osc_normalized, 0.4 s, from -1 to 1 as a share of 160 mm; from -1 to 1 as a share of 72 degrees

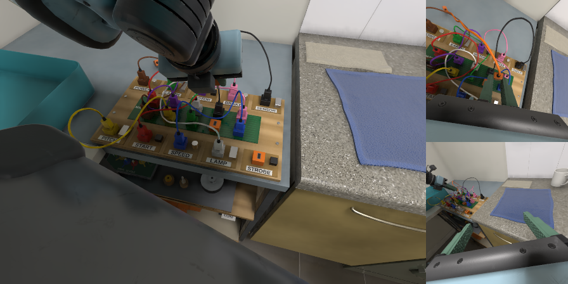R 413 -354 1100, 59 70 -40, 77 -64 1, 110. L 466 175 1023, 59 8 -80, 35 -92 17, 17. Base. Head 28 55. Camera 191 34 1261, 51 27 -82, 47 -88 0

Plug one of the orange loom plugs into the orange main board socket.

[0.000, 0.000, 0.000, 0.000, 0.000, 0.000, -1.00, -0.045, -0.008, -0.384, 0.121, 0.018, -0.081, 1.00, 0.000, 0.000, 0.000, 0.000, 0.000]
